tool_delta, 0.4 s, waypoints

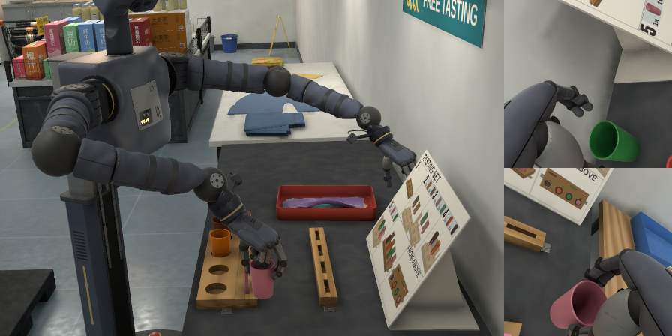R -1 656 1141, 0 100 0, 94 0 -33, 45, tips 15 14 124, 24 74 125, 6 73 125, -10 43 56, -22 41 51. L 411 675 1632, 16 99 0, -62 10 78, 73, tips 15 -3 125, 24 -90 126, 6 -91 126, -10 -40 66, -22 -39 60. Base. Camera 785, -1 35 94, 100 4 0

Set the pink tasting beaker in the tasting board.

R514398505500500504486t501512498i499494499m500493498r500500500l500500500 L500500500500500500501t500500500i500500500m500500500r500500500l500500500 B500500500
